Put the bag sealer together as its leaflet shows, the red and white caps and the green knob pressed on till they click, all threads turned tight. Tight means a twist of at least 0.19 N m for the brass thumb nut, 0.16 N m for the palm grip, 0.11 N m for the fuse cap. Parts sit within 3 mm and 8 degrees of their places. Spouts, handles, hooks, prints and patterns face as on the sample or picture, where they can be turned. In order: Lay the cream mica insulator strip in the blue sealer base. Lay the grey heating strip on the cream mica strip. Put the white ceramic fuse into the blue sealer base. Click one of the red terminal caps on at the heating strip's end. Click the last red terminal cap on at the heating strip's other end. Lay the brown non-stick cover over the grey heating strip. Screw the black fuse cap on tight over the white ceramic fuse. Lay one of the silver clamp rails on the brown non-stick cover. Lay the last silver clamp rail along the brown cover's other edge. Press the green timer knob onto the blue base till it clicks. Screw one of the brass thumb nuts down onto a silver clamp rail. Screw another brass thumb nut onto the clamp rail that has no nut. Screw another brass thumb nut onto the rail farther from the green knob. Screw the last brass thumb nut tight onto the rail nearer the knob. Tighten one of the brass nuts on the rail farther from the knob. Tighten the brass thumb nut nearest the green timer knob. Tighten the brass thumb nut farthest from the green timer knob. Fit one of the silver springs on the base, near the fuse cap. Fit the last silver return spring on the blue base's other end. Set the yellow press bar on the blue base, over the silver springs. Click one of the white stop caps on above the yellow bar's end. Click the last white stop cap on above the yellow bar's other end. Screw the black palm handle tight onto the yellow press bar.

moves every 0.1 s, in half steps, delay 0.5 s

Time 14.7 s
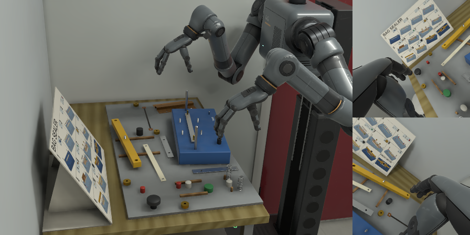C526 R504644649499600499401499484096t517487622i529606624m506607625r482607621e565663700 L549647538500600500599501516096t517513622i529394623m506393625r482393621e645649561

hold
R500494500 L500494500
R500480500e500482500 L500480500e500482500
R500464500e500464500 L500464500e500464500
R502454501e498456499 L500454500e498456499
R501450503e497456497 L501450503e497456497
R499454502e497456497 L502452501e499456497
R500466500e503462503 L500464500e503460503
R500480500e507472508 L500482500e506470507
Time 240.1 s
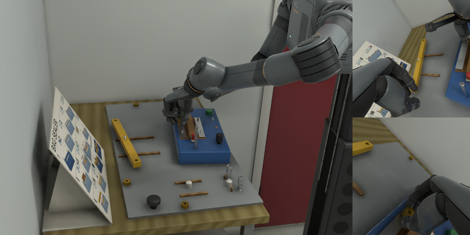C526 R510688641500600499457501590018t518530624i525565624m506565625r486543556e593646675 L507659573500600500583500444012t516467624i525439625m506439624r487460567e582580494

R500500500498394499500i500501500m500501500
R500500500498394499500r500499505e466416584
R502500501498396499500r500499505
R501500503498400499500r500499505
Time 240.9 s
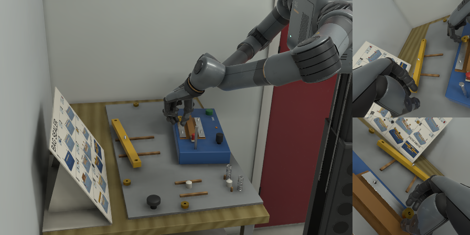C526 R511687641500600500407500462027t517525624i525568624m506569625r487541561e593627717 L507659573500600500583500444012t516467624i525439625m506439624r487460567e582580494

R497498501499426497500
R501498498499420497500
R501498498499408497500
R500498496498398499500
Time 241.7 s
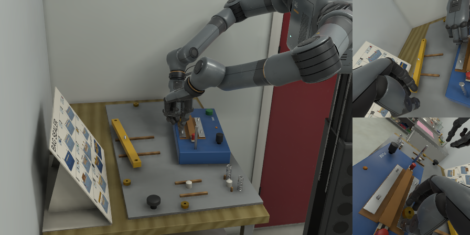C526 R511688642499600501508501400027t517525624i525568624m506569625r487541566e567602718 L507659573500600500583500444012t516467624i525439625m506439624r487460567e582580494

R500502500503394499500e468494422
R500500500502394501500
R500500500502394501500
R501502498503394499500e487490461
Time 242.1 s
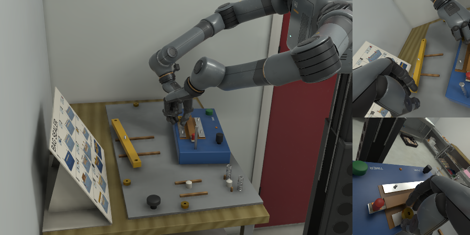C526 R510688642499600499576500435027t517525624i525568624m506569625r487541566e556605702 L507659573500600500583500444012t516467624i525439625m506439624r487460567e582580494

R501502498503394499500
R501502498500412500500
R502502501500454500500
Rm500501500
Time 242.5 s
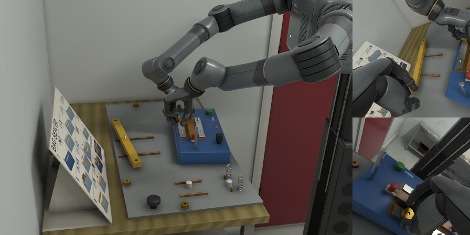C526 R510688642499600499600501510027t517525624i525568624m506569625r487541566e549604686 L507659573500600500583500444012t516467624i525439625m506439624r487460567e582580494

hold
R500500500500500500500m500502500
Rm500502501
Rt500505500i500497500m500497501
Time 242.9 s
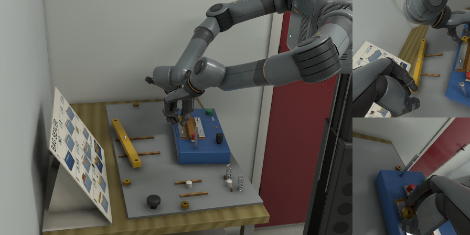C526 R510688641500600499565501576027t517525624i525568624m506568624r487541566e547601681 L507659573500600500583500444012t516467624i525439625m506439624r487460567e582580494

R500500500500502500500i500496500
R500502500500504500500t500505500m500495500
R500500500500504500500t499500500m500499500
R500500500500522500500t500504499m500498499
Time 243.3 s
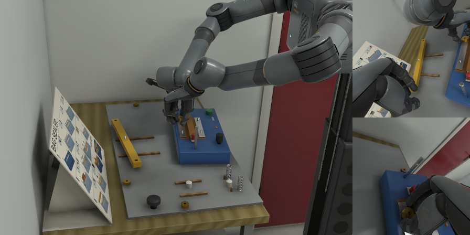C526 R510688642500600499561501579027t517525624i525568624m506568624r487541566e547601681 L507659573500600500583500444012t516467624i525439625m506439624r487460567e582580494

R500500500502562501500t501509497i500497499m500497498r500500497e503508497
R500500500500596500500t501511497i500496499m500496498
R501500503500608500500t502511497i500495498m500496498r500500497
R502500505500610500500r500500497e512508541
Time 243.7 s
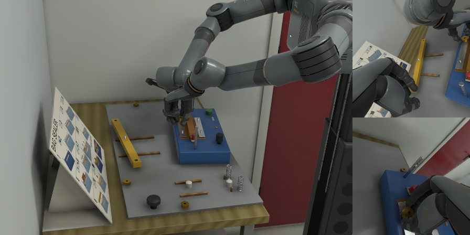C526 R510688641500600499562501578020t517528624i525565624m506565625r487541566e547601681 L507659573500600500583500444012t516467624i525439625m506439624r487460567e582580494

R503500503500608500500t502511497i500494499m500496499r500500497
R503500503500610500500
R504498502498610499500t503512497r500500497e536504585
R504500502497610501500
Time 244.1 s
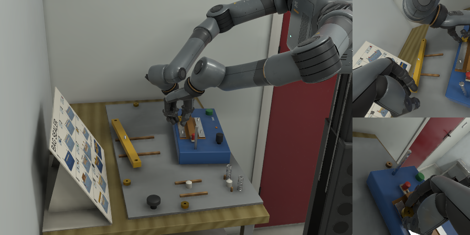C526 R510688641499600500589501546017t516530623i525565624m506563624r487541564e547603681 L507659573500600500583500444012t516467624i525439625m506439624r487460567e582580494

R504500502499610502500
R504500502500608500500r500501498e558490586
R504500502498606499500
R504500500499602502500
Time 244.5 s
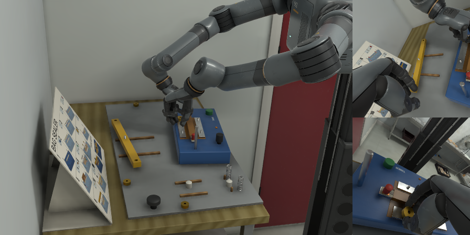C526 R510688641499600501594501465016t516530623i525564624m506562623r487541561e552605693 L507659573500600500583500444012t516467624i525439625m506439624r487460567e582580494

R504500500499590502500t503511497r500501499
R505500498497578501500e550510536
R505502498497576501500
R506500496499576502500e567562513
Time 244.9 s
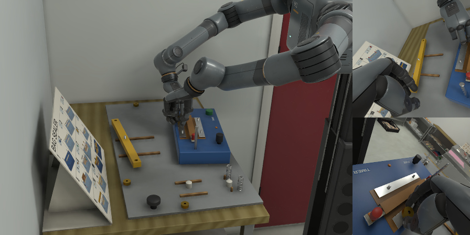C526 R510688642499600501538501407016t516531623i525564625m506562624r487541558e562605711 L507659573500600500583500444012t516467624i525439625m506439624r487460567e582580494

R505500494499576502500
R505500494499586502500
R505500494499600502500
R502500495501610503500
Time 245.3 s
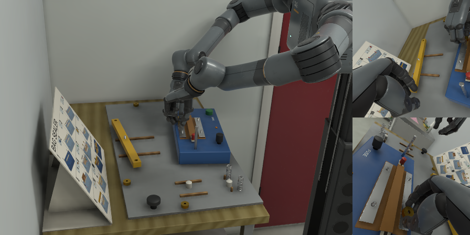C526 R510688642501600501463501407016t517531623i525565625m506562624r486542557e576605723 L507659573500600500583500444012t516467624i525439625m506439624r487460567e582580494

R501498494502610501500e540592413
R501498494502610501500
R498500495502610501500
R498498495502610501500e488546382
